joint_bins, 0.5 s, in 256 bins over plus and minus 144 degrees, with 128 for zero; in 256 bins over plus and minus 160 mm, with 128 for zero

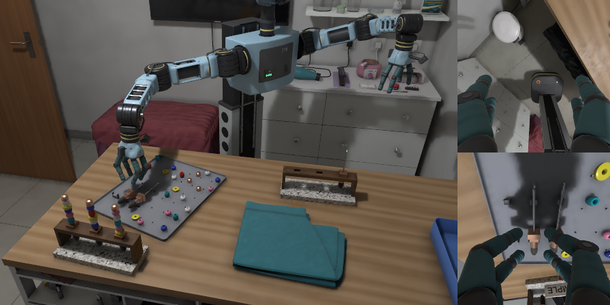R joints 100 115 -99 73 -98 81 117, 205 -749 932, 5 -13 -99, 92 38 0, 28, tips 19 -23 131, 19 22 131, -19 23 131, -19 -22 131. L joints 113 27 -95 63 -75 104 -54, 562 184 1140, 0 0 -100, 0 -100 0, 112, tips 19 66 131, 19 -66 131, -19 -66 131, -19 66 131. Torso joints 695. Base. Camera 1225 -1138 1657, -67 53 -52, 62 78 0

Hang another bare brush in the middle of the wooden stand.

129 128 127 128 128 128 128 65 128 128 128 128 128 128 128 128 128 128 128 128 128 128 128 128 128 128 128 255 128 128 128 128 128 128 128 128 128 128 128 128 128 128 128 128
